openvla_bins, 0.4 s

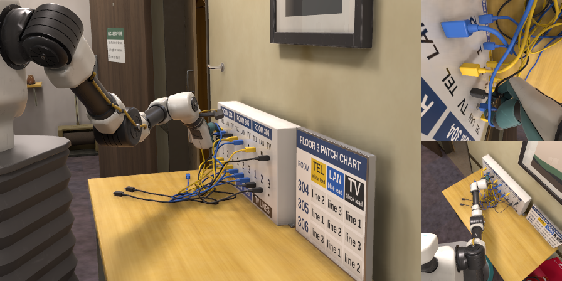R 23 -22 1840, 46 -14 88, -2 99 17, 0, tips 16 37 124, 21 59 126, 6 45 63, -10 43 56, -22 42 51. Base. Camera 496, -2 -98 -19

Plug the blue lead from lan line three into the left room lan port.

129 128 128 128 128 129 0 128 129 128 128 127 128 128 128 128 128 128 128 128 128 128 128 128 128
